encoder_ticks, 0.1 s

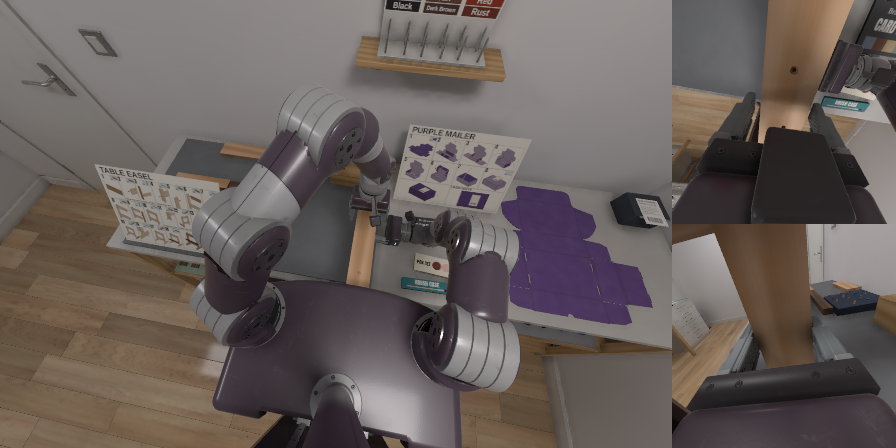R joints 9 86 42 36 -98 -93 -164, 430 -21 121, 1 100 1, 100 -1 0, 70. L joints -32 29 26 95 1 32 30, 392 -17 247, -2 0 -100, -1 -100 0, 78. Torso joints 861. Base. Head 10 62. Camera 5 10 917, 46 8 -88, 17 -99 0
2145,3027,2527,2453,937,993,186,70,1689,2373,2346,3125,2061,2407,2392,78,861,0,0,2048,2157,2754

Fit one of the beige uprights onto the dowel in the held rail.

2146,3027,2527,2453,936,996,189,60,1689,2370,2348,3128,2068,2403,2385,81,861,0,0,2048,2159,2754
